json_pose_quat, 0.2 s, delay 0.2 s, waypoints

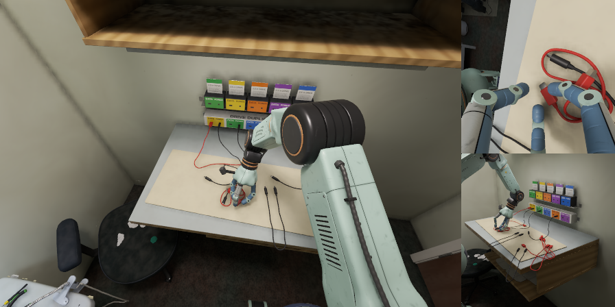R 389 241 862, -51 18 -84, 79 -28 -54, 31, tips 0 -23 147, 20 12 147, -20 12 147. Base. Head 8 50. Camera 46 222 1554, 64 9 -77, 14 -99 0
{"arm": {"position": [0.389, 0.241, 0.862], "rotation": [0.229, -0.784, -0.554, 0.162], "gripper": 0.031, "thumb": [0.000, -0.023, 0.147], "index": [0.020, 0.012, 0.147], "middle": [-0.020, 0.012, 0.147]}, "base": [0.000, 0.000, 0.000], "head": [0.141, 0.871]}

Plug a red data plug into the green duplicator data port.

{"arm": {"position": [0.412, 0.224, 0.867], "rotation": [0.283, -0.837, -0.444, 0.149], "gripper": 0.012, "thumb": [0.000, -0.017, 0.144], "index": [0.013, 0.008, 0.144], "middle": [-0.013, 0.008, 0.144]}}
